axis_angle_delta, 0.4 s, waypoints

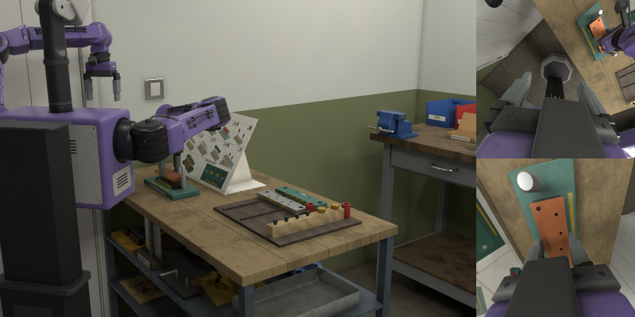R 565 -102 69, -2 2 -100, -73 68 3, 50. L 461 90 361, 0 0 -100, 0 -100 0, 94. Base. Camera -1212 -800 621, 94 23 -26, 23 -97 -1

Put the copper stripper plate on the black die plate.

right position: 0.0 -0.1 -0.5; gripper: 4.0
left position: -0.1 0.0 0.0
base: 0.0 0.0 0.0
